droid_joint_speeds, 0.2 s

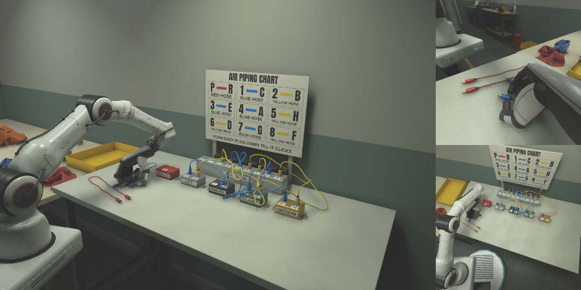R joints 15 54 65 -114 -129 114, 551 -86 -2, -48 -13 -87, -25 97 -1, 9, tips 25 44 154, 25 88 156, 9 62 105, -14 57 94, -31 56 84. Torso joints 471. Base. Camera -599 -744 596, 93 22 -30, 24 -97 1

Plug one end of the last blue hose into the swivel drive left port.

[0.00, 0.00, -0.01, 0.00, -0.01, 0.01, 0.93, 0.000, 0.000, 0.000, 0.000, 0.000, 0.000, 0.000, 0.000, 0.000, 0.000, 0.000, 0.000, 0.000, 0.000, 0.000, -0.001, 0.000, 0.000, 0.00]
